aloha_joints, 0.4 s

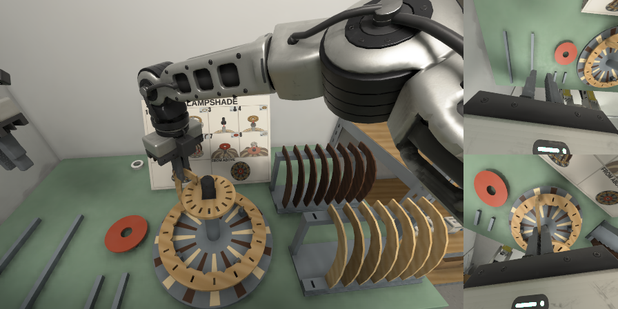R joints 111 -17 -117 58 -54 75 13, 445 133 192, 0 0 -100, 80 -60 0, 4. L joints 133 78 -119 102 -79 102 22, 379 421 272, 0 0 -100, -2 -100 0, 18. Torso joints 420. Base. Head 2 38. Camera 126 4 505, 78 3 -62, 4 -100 0
[2.326, 1.369, -2.079, 1.782, -1.383, 1.774, 0.376, 0.17, 1.935, -0.304, -2.045, 1.011, -0.944, 1.308, 0.220, 0.03, 0.420, 0.000, 0.000, 0.000, 0.042, 0.669]

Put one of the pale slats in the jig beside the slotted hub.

[2.326, 1.369, -2.079, 1.782, -1.383, 1.773, 0.376, 0.17, 1.919, -0.305, -2.050, 1.004, -0.946, 1.305, 0.213, 0.00, 0.420, 0.000, 0.000, 0.000, 0.042, 0.669]
